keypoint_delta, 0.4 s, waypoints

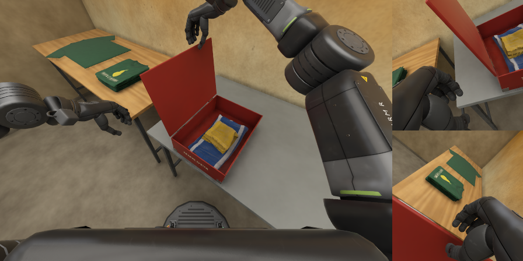R -2 203 586, -15 98 11, -78 -18 59, 29, tips 15 25 125, 21 69 125, 4 69 126, -12 70 122, -28 72 109. L -255 357 285, 20 98 1, -41 9 -91, 32, tips 15 -23 124, 21 -70 126, 4 -70 125, -13 -70 122, -28 -72 110. Base. Head 0 52. Camera 600, 0 80 60, 100 0 0

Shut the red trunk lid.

R508525499506501494499501500t500500500i500501500m500500500r500500500l500500500 L500500500498500496502500504t500501500i500500500m500500500r500500500l500500500 B500500500 E500500
